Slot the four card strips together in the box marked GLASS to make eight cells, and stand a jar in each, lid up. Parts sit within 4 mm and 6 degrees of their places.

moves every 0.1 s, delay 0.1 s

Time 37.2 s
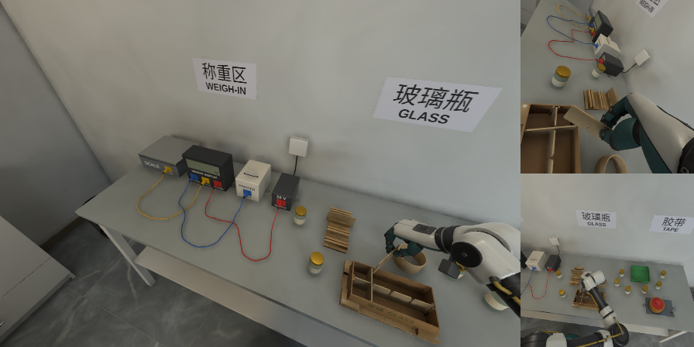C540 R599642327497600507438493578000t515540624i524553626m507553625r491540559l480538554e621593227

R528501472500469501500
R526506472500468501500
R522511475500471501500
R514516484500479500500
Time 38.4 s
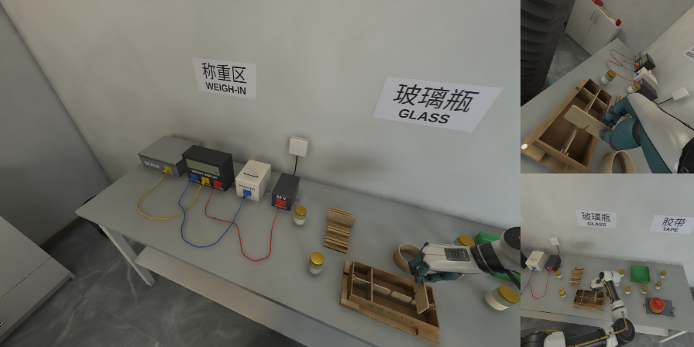C540 R611649313493600507408491538000t515540624i524553626m507553625r491540559l480538554e623589228

R496503494506502499500
R497504497
R499504499502500500500
R499504498
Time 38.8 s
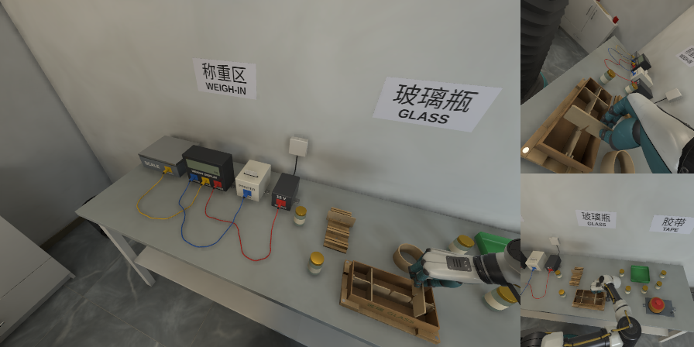C540 R610651312495599514409489540000t515540624i524552626m507553625r491540559l480538554e627576225

R499502497499500500500
R499502499496500501500
R500504503494500502500
R500508504494500503500
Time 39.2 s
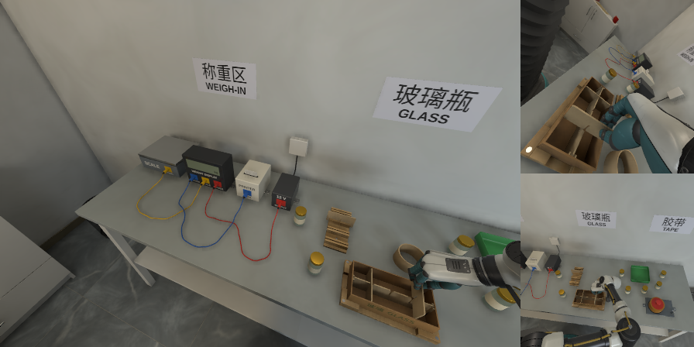C540 R610653312493599510409490540000t515540624i524552626m507553625r491540559l480538554e625583225

R500510503494500502500
R499511502
R499511501
R499510500
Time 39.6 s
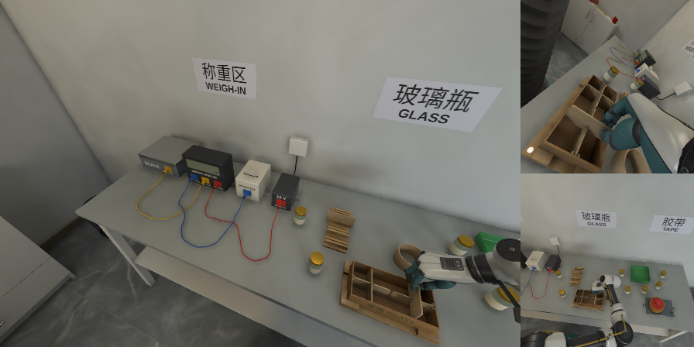C540 R610658312491599505409490541000t515540624i524552626m507553625r491540559l480538554e620595227

R499510499
R499512500
R499513500500500500500
R499512500
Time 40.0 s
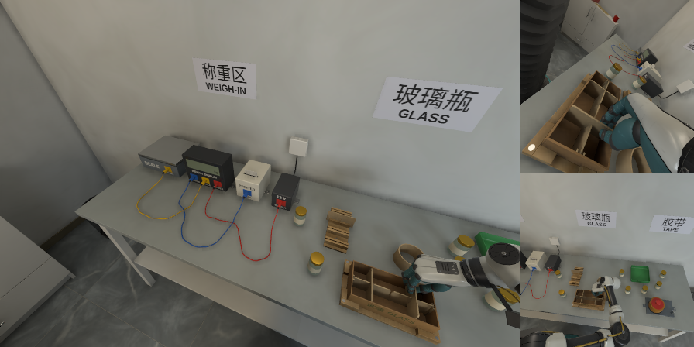C540 R610662312491599505409490541000t515540624i524552626m507553625r491540559l480538554e618598228

R499509500
R499505500
hold
hold
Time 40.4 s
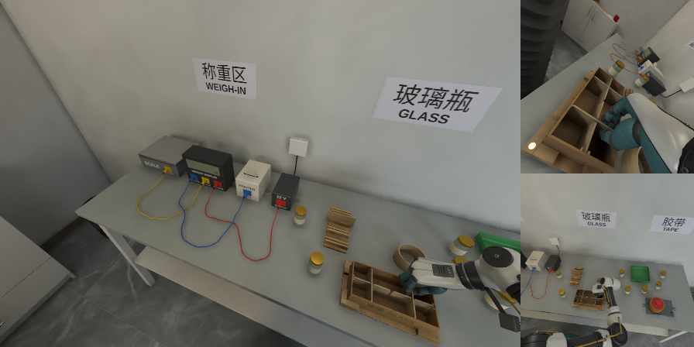C540 R610666312491599505409490541000t515540624i524552626m507553625r491540559l480538554e616602229

Rt501510497i499494498m499495498l499500500
R499500499t500503499i500498499m500498499l499500500
Rt500499500i500501500m500501500l501500500
R499499499t500497500i500503500m500503500l501500500
R499498500t500495500i500505500m500505500
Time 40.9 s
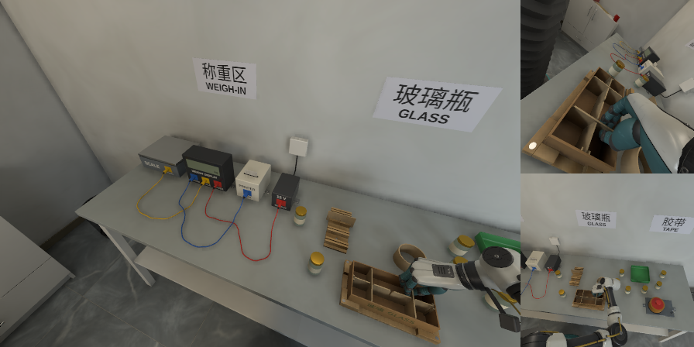C540 R610666312491599505409490541002t514537624i524554626m507555625r491541559l480538554e616602229

R499495500t500485500i500516500m500515500r500500502l500500503
R499486500t500489500i499514500m500512500r500500504
R499476500500501500500i499509500r500500504
R498463505500508500500r499500504
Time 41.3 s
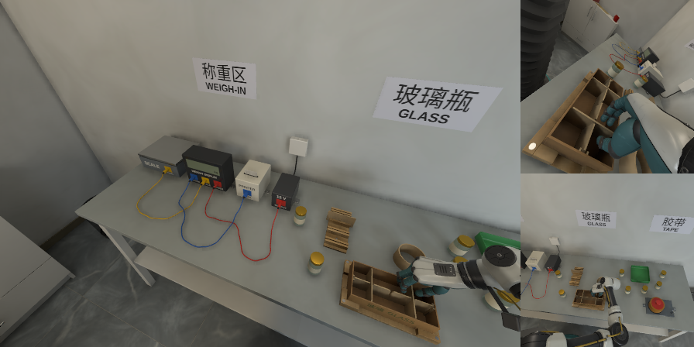C540 R610662312491599505409490541028t514526624i524568626m507568625r491540563l479538557e618598228

R495455512500516500500l500501501
R488462526499524499500
R482476540499529500500r500500501l500500501
R478489550500532500500r500500501l500500501
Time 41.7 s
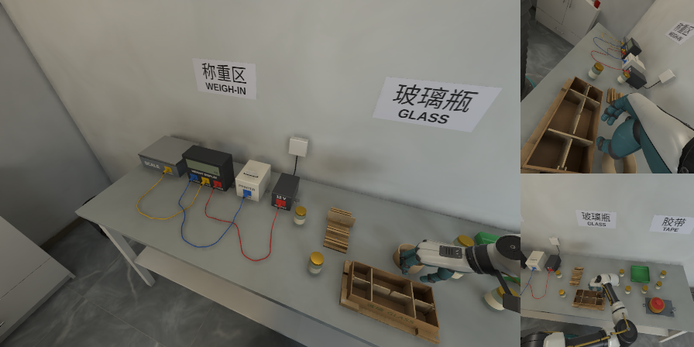C540 R607648322494600506424491565028t515525624i523568626m507568625r490540565l479538558e622589227

R479495553501533500500
R479498553500534499500l500501501
R479499554500534499500
R478499555500535499500
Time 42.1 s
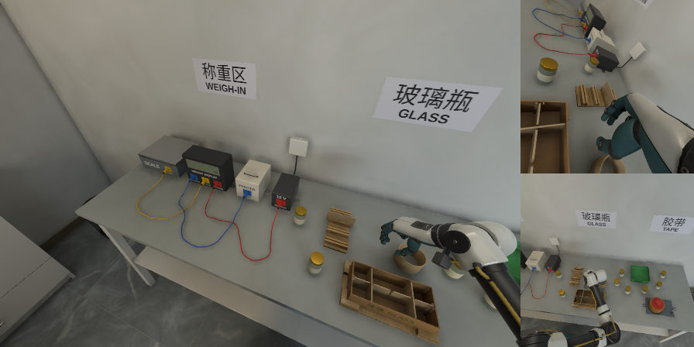C540 R600647342497600508460491591028t515525624i523568626m507568625r490541566l478539559e603617239

R478499554500534499500
R477499554499534499500
R477500553499534499500
R477505551499534498500
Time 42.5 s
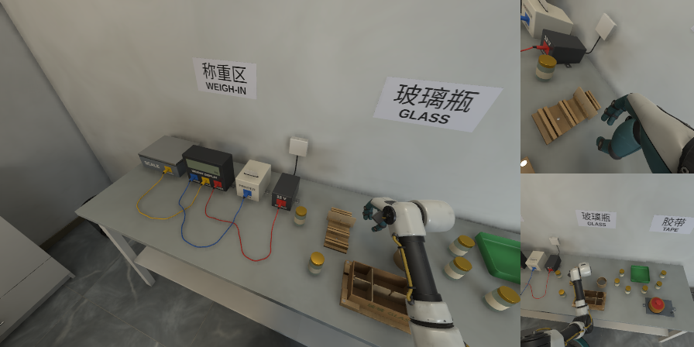C540 R593647361500600508500492600028t515525624i523568626m507568625r490541566l478539559e580628257

R479510547499532498500
R484516531499522498500
R491519514
R497515501
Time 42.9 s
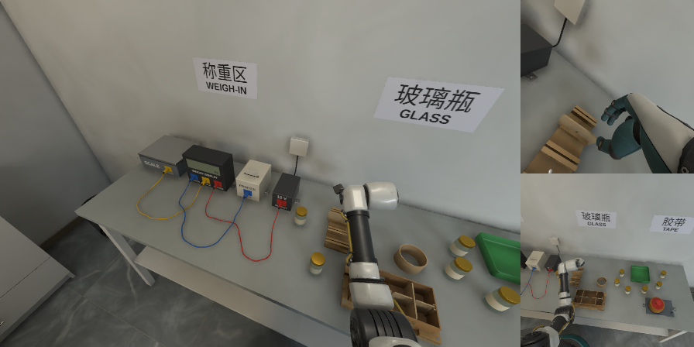C540 R588653376504600506536493593028t515525624i523568626m507568625r490541566l478539559e557625275

R499507498
hold
hold
R498498500
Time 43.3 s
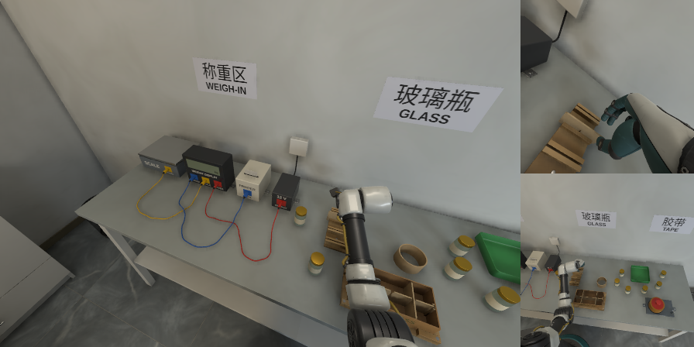C540 R587655376504600506536492593028t515525624i523568626m507568625r490541566l478539559e556625275

hold
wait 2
R499497499
hold
hold
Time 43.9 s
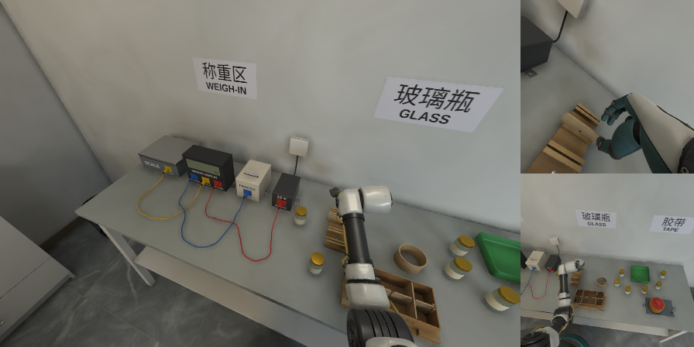C540 R587655376504600506535493593028t515525624i523568626m507568625r490541566l478539559e556625275

hold
R498506499t500505500i500495500m500496500
R498513499i500494500
R498519498t500505500i500494500m500496500
R499518499t500504500i500494500m500496500
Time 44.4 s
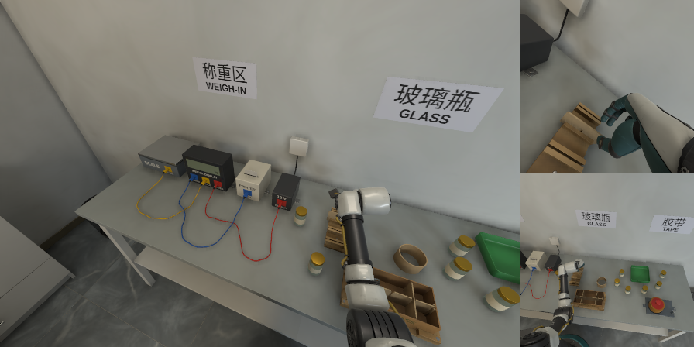C540 R587658376504600506535493593022t515528624i523565626m507565625r490541566l478539559e556626275

R499515499t500504500i500494500m500496500
R499510499t500504500i500494500m500495500
R499505499t500504500i500494500m500495500
Rt500504500i500494499m500495500
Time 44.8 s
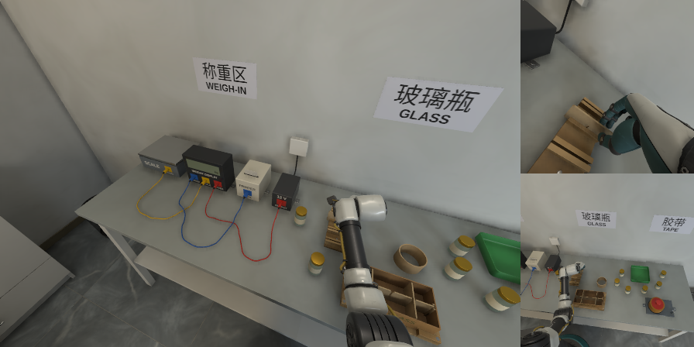C540 R587664376504600506535493593011t515533624i523557626m507560625r490541566l478539559e556626274

Rt500505500i500494499m500495500
Rt500505500m500495500
Rt500500499i499500500m500495500
Rt501505498i499497499m499499499
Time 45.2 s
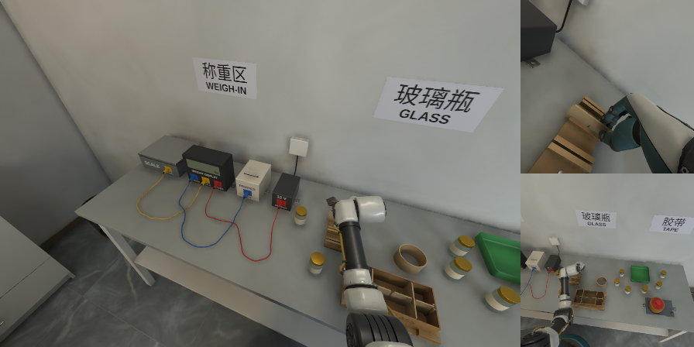C540 R587665376504600506535493593001t515537625i524552626m507554625r490541566l478539559e556626274

Rt501511496i499494498m499498498r500500497l501501498
Rt502516495i499492497m499497497
Rt501514496m500496498r500500497l501500497
Ri497492497m500495498r500500497l500500498
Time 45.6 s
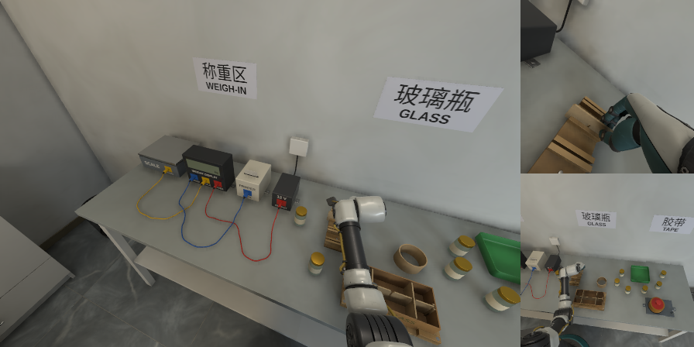C540 R587665376504600506535493593000t515539624i524552626m506553624r490541564l479540558e555626274

Rl500500498
Rt501513495r500500497l500500498
hold
Ri498491496l502498499
Rr500501499
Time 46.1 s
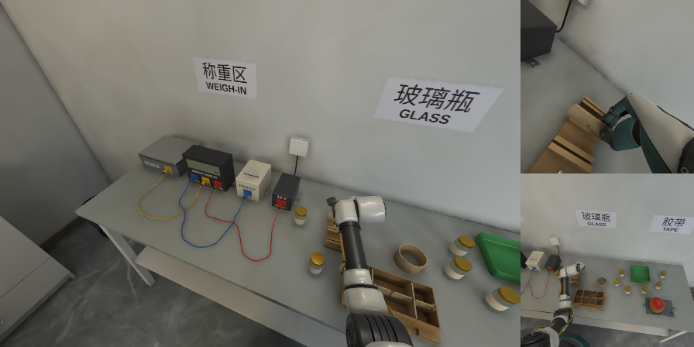C540 R587665376504600506535493593000t515539624i523552626m506553625r490540560l479540554e556626274

hold
Ri499493497
hold
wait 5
R499488499
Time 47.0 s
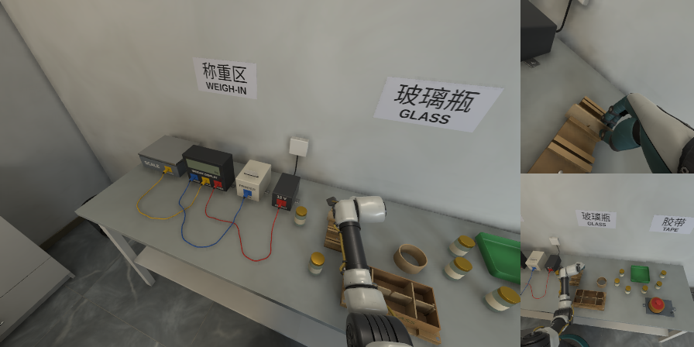C540 R587665376504600506535493593000t515539624i524552625m506552625r490541559l480538554e555626274

R499476499
R499459500
R499450498500499500500
R502452489500489500500
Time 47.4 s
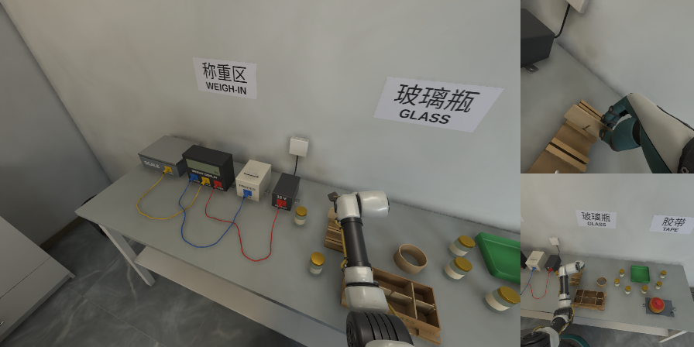C540 R587655376504600507535492593000t515539624i524552625m507553625r490541559l480538554e556625276

R505464477500478500500
R508478465500470500500
R509488459500468501500
R509495455499467500500
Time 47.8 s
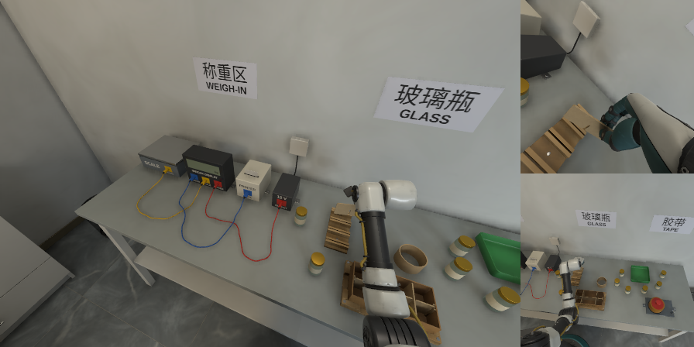C540 R589642367503600508507492599000t515539624i524552625m507553625r490541559l480538554e571627266

R509497454500467500500
R509498455500467501500
R509499455499467501500
R508499455499467501500
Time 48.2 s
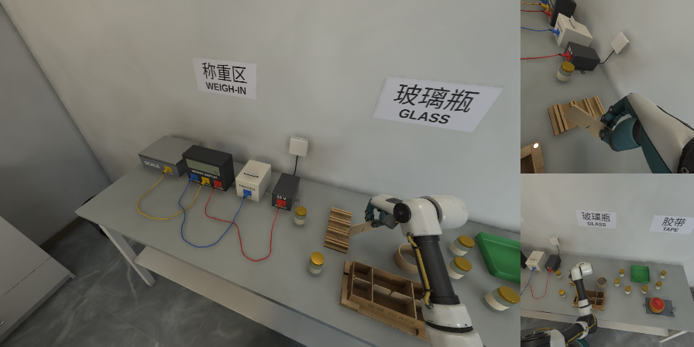C540 R592641352500600508469492595000t515539624i524552625m507553625r490541559l480538554e589624253

R508499454500467501500
R509499454500468501500
R510501455500468501500
R510506457499468501500
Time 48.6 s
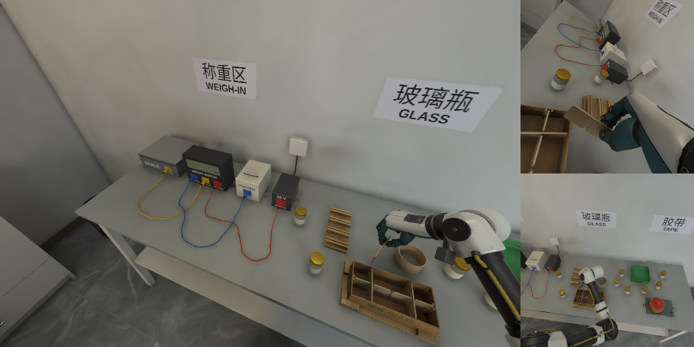C540 R595642335497600507431493572000t515539624i524552625m507553625r490541559l480538554e610609237

R509511462499469501500
R505515475500478501500
R502517488500487501500
R500512496
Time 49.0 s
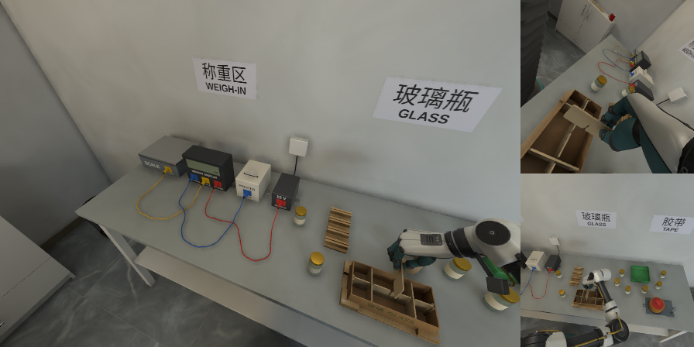C540 R598646320494600505409492540000t515539624i524552625m507553625r490541559l480538554e618598232

R500504499499498500500
hold
R499499500
hold
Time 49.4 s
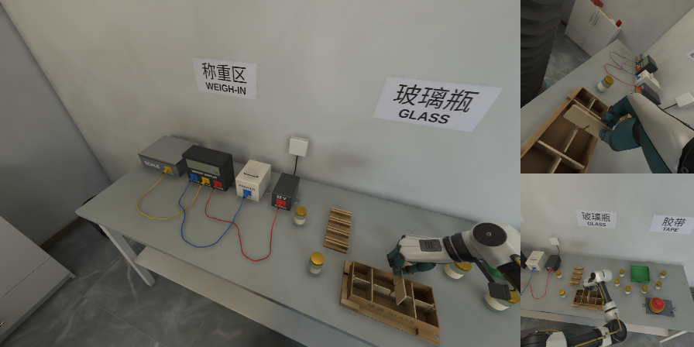C540 R599649319493600504407492536000t515539624i524552625m507553625r490541559l480538554e616601233

hold
R499499496504503499500
R497500492508505499500
R496502491509504499500
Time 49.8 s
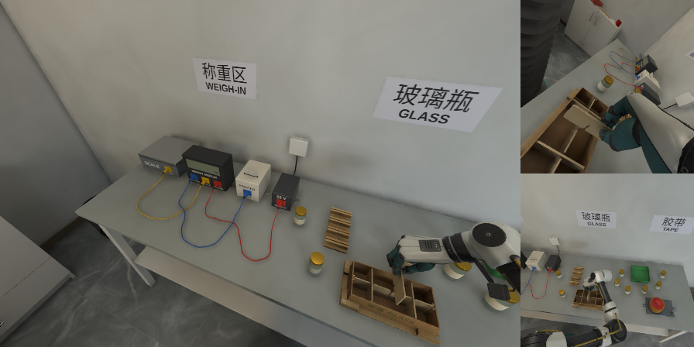C540 R599649319493600506407492537000t515539624i524552625m507553625r490541559l480538554e617600231

R496503494507501499500
R498504497
R498505499
R498504499
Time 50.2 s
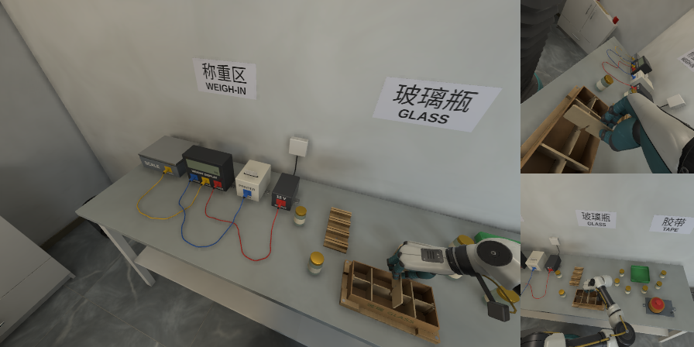C540 R598651317495599515408490539000t515539624i524552625m507553625r490541559l480538554e622591225

R498502498499500500500
R500502499497500501500
R500504502494500502500
R500508504493500503500
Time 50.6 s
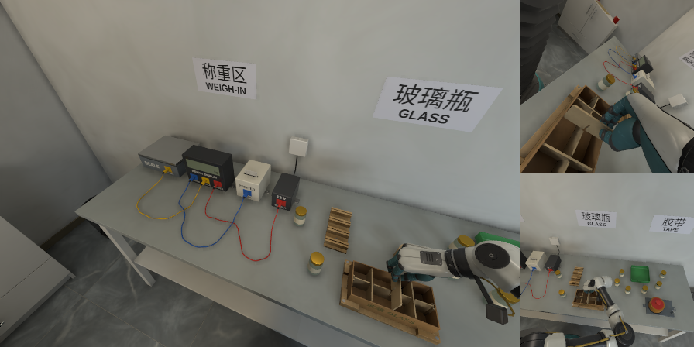C540 R598653316495599514408490539000t515539624i524552625m507553625r490541559l480538554e621592225

R500510504494500502500
R500511502
R499511500
R499511499
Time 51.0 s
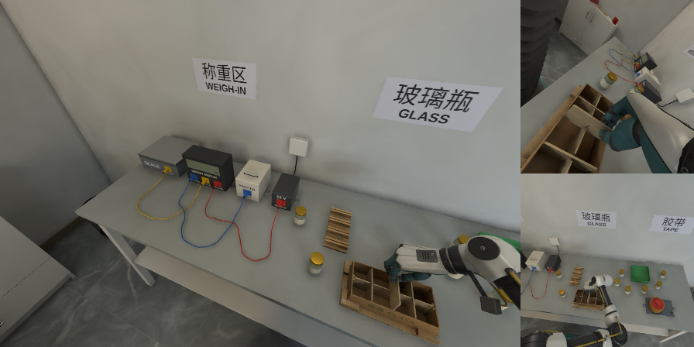C540 R598657317492599506409490540000t515539624i524552625m507553625r490541559l480538554e615604229

R499510500
R499512500500500500500
R499513500
R499512500
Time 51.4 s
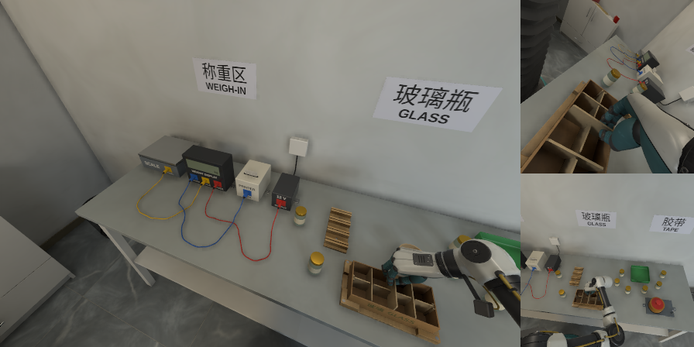C540 R598662317491599506409490540000t515539624i524552625m507553625r490541559l480538554e612608230

R499509500
R499505500
hold
hold
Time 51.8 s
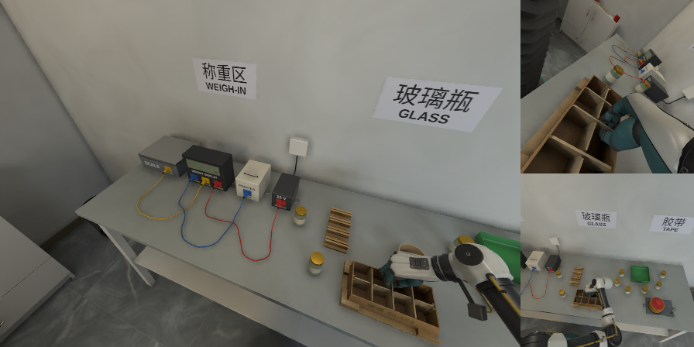C540 R598666318491599506409490540000t515539624i524552625m507553625r490541559l480538554e610610231

hold
hold
hold
R499500500
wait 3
Rt501506498i499496499m500497499l499500500
Rt500499500i500499500m500499500l500500501
Rt500498500i500502500m500502500l501500500
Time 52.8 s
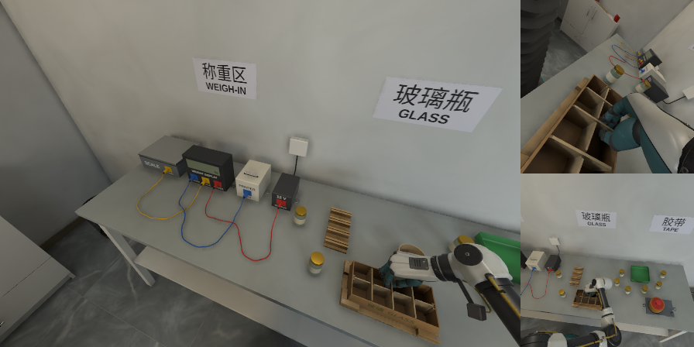C540 R598666318492599506409490540000t515538624i524552626m507553625r490541559l479538554e610610231

Rt500496500i500505500m500504500l501500500
R499498500t500490500i501513500m500512500r500500502l500500501
R499495500t500487500i500515500m500514500l500500503
R499486500t500492500i499511500
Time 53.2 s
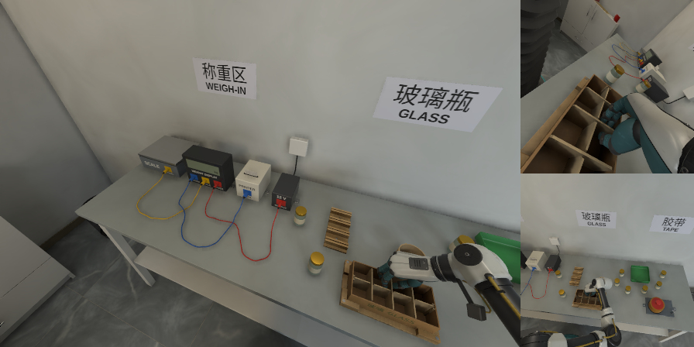C540 R598666318491599506409490540015t515531624i525561626m507561625r490541560l479538555e610610231

R498476500r500500502
R494461506500503500500r500500502l500500501
R486452514499505499500r500500502
R473460529498508499500r500500502l500501501
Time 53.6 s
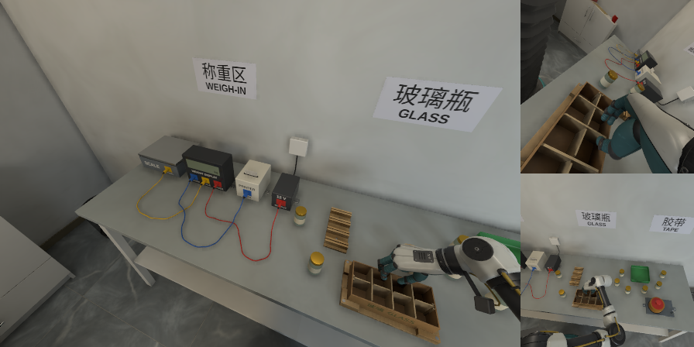C540 R596653320492600506410490543028t515526624i524569626m507569625r490541563l479538557e615603231

R461478542498510499500r500500502
R454492551498511499500l500501501
R452496553499511498500r500499501
R453498552499511498500r500499501l500500501
